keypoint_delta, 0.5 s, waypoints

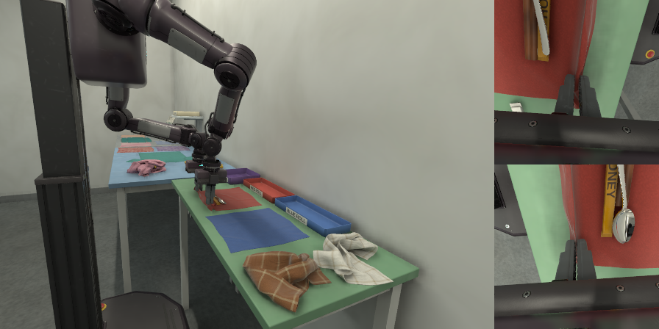R -130 337 906, -4 100 -2, 90 5 43, 2. L -199 336 1057, -4 100 -2, -90 -4 -43, 6. Base. Camera 365, 1 21 98, 100 -3 0

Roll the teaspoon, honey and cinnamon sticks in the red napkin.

R526485513477495489485500493 L527484513484496493475499489 B500500500
